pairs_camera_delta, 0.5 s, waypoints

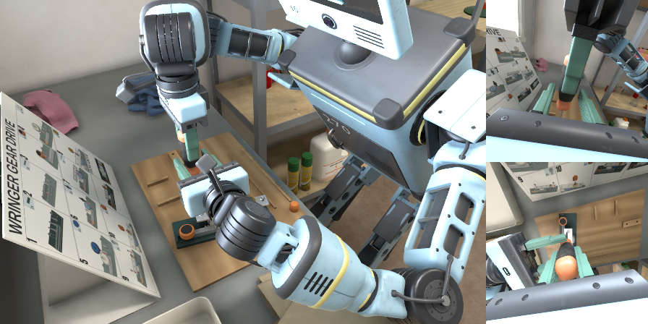R -100 -26 701, 4 77 63, -47 -54 70, 29. L -95 -3 712, -47 -49 73, 88 -33 35, 44. Base. Camera 1466, -4 -77 -64

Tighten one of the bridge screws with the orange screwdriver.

R: position x=+0 y=+1 z=+3 grip=-28 | L: position x=+38 y=+39 z=-57 | base forward=+0 left=+0 turn_left=+0.0
